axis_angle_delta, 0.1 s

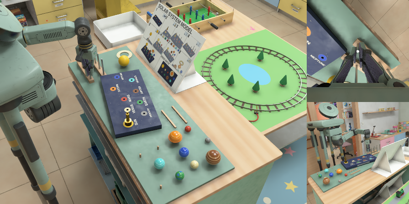R 558 216 71, 0 0 -100, -49 87 0, 6. Base. Camera -17 -914 1029, 48 55 -69, 75 -66 0

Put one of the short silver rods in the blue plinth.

position: 0.0 0.0 1.3; rotation: 0.05 -0.96 -0.29 0.1; gripper: 0.0
base: 0.0 0.0 0.0
